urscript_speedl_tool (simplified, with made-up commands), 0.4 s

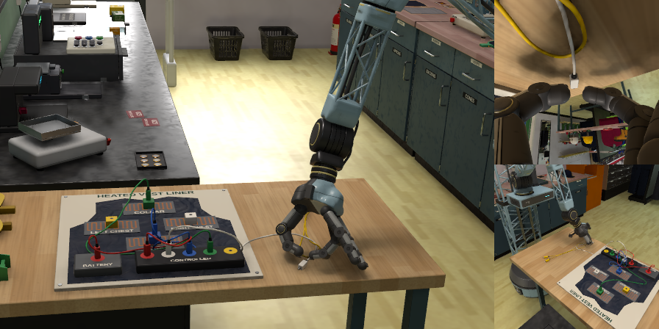R 159 816 1542, -20 83 -52, 88 -9 -48, 15, tips 0 -20 158, 30 123 159, 0 18 160, -30 125 157. Base. Camera 1701, 1 36 93, 100 -4 0

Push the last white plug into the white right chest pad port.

speedl(in_tool([0.023, -0.005, 0.038, -0.02, 0.00, 0.00]), a=5)
rq_move(231)
set_thumb([0.000, 0.000, 0.000])
set_index([0.000, 0.000, 0.000])
set_middle([0.000, 0.000, 0.000])
set_ring([0.000, 0.000, 0.000])
set_base([0.000, 0.000, 0.000])
